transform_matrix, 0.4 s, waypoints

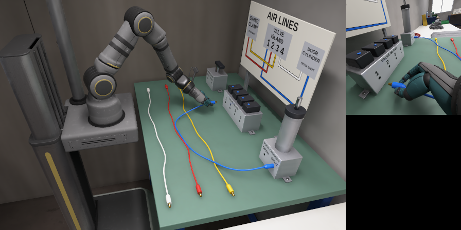R 533 58 44, 76 14 -63, 5 -99 -15, 4, tips 13 26 104, 13 49 105, 6 37 53. Base. Camera 154 -848 655, 17 80 -58, 98 -21 0
matrix: 0.644 0.054 0.763 0.533 -0.082 -0.987 0.140 0.058 0.760 -0.153 -0.631 0.044; gripper: 0.004; thumb: 0.013 0.026 0.104; index: 0.013 0.049 0.105; middle: 0.006 0.037 0.053
base: 0.000 0.000 0.000

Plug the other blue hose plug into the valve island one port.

matrix: 0.649 0.003 0.761 0.557 -0.134 -0.984 0.118 0.053 0.749 -0.179 -0.638 0.044; gripper: 0.000; thumb: 0.013 0.035 0.102; index: 0.014 0.042 0.102
